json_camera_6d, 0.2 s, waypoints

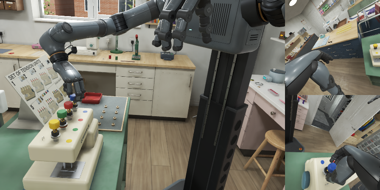R -262 5 828, -7 92 39, 74 31 -60, 36, tips 16 21 124, 26 72 124, 6 73 125, -13 40 67. L 79 -101 385, -6 92 40, 78 -20 59, 96, tips 17 13 122, 29 -106 123, 6 -107 125, -18 -107 121. Camera 597, 6 -92 -40
{"right": {"position": [-0.262, 0.005, 0.828], "rotation": [0.668, -0.243, 0.703, 0.740, 0.311, -0.596], "gripper": 0.036, "thumb": [0.016, 0.021, 0.124], "index": [0.026, 0.072, 0.124], "middle": [0.006, 0.073, 0.125], "ring": [-0.013, 0.040, 0.067]}, "left": {"position": [0.079, -0.101, 0.385], "rotation": [-0.620, -0.346, 0.705, 0.783, -0.203, 0.589], "gripper": 0.096, "thumb": [0.017, 0.013, 0.122], "index": [0.029, -0.106, 0.123], "middle": [0.006, -0.107, 0.125], "ring": [-0.018, -0.107, 0.121]}}

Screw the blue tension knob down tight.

{"right": {"position": [-0.260, 0.006, 0.827], "rotation": [0.277, -0.360, 0.891, 0.959, 0.163, -0.232], "gripper": 0.028, "thumb": [0.016, 0.026, 0.124], "index": [0.026, 0.069, 0.124], "middle": [0.006, 0.068, 0.125], "ring": [-0.013, 0.040, 0.067]}, "left": {"position": [0.079, -0.100, 0.385], "rotation": [-0.617, -0.347, 0.706, 0.785, -0.202, 0.586], "gripper": 0.096, "thumb": [0.017, 0.013, 0.122], "index": [0.029, -0.106, 0.123], "middle": [0.006, -0.107, 0.125], "ring": [-0.018, -0.107, 0.121]}}
